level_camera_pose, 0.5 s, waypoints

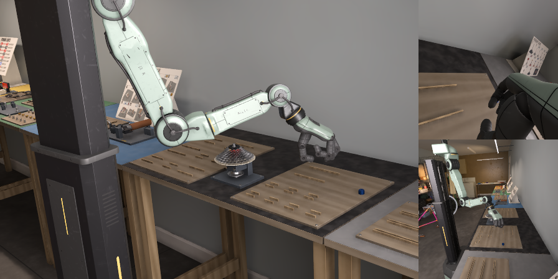R 304 602 1621, -1 100 0, 99 1 -12, 14, tips 22 33 129, 23 80 131, 8 53 90, -13 48 79. Base. Camera 691, -2 29 96, 100 8 0
R576650655499600500599501488014t500500500i500500500m500500500r500500500 B500500500

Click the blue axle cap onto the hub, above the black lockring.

R606659638500600500599500485015t500499500r500500499
